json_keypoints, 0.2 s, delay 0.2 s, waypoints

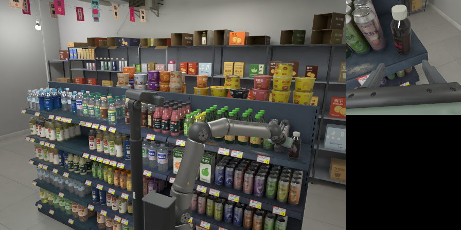R 531 -383 402, 77 -25 -59, -30 -95 0, 80. Base. Camera -851 -468 896, 84 48 -25, 49 -87 0
{"arm": {"points": [438.5, -353.6, 472.7, 546.2, -335.7, 402.4, 516.1, -430.5, 402.5]}, "base": [0.0, 0.0, 0.000]}

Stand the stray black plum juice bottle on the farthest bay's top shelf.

{"done": true}
